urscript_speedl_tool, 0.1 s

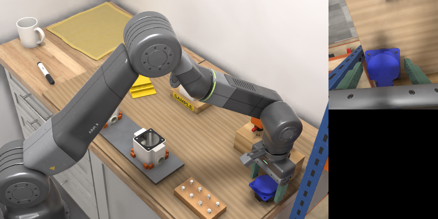R 278 932 740, 0 100 0, -54 0 84, 82. Base. Camera 991, 1 67 74, 100 -1 0

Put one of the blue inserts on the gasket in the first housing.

speedl(in_tool([0.000, 0.000, 0.000, 0.00, 0.00, 0.00]), a=5)
rq_move(121)
set_base([0.000, 0.000, 0.00])
